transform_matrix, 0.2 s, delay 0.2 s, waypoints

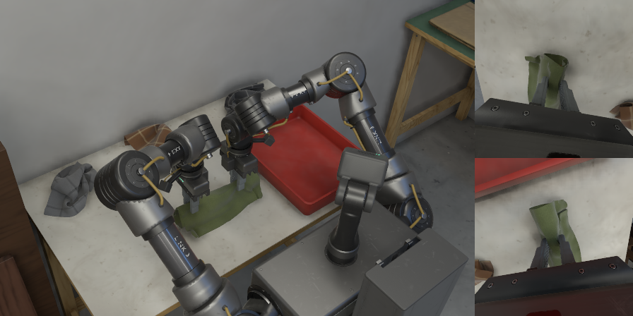R 461 -50 64, 0 0 -100, -100 5 0, 21. L 469 98 66, 0 0 -100, 100 -5 0, 24. Base. Camera -388 659 1212, 56 -46 -69, -61 -79 3
right matrix: -0.053 -0.999 0.000 0.461 -0.999 0.053 0.002 -0.050 -0.002 0.000 -1.000 0.064; gripper: 0.021
left matrix: 0.049 0.999 0.004 0.469 0.999 -0.049 -0.001 0.098 0.000 0.004 -1.000 0.066; gripper: 0.024
base: 0.000 0.000 0.000

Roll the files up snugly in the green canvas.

right matrix: -0.053 -0.999 -0.002 0.461 -0.999 0.053 0.003 -0.050 -0.003 0.002 -1.000 0.078; gripper: 0.018
left matrix: 0.049 0.999 0.004 0.469 0.999 -0.049 -0.002 0.098 -0.001 0.004 -1.000 0.080; gripper: 0.021
